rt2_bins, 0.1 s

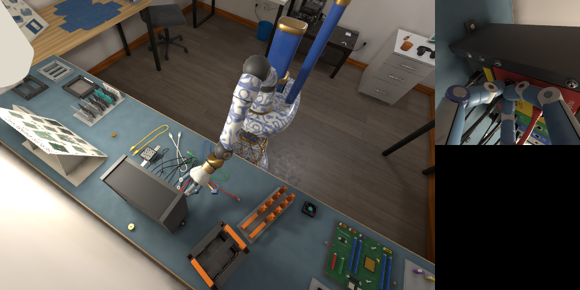R 724 -104 129, 77 -34 -54, 25 -62 74, 2, tips 0 -12 145, 2 1 139, -11 7 144. Base. Camera 915 93 953, -49 -18 -85, -44 89 7

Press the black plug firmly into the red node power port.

0 127 129 129 128 128 128 229 128 128 128 128 128 128 128 128 128 128 128 128
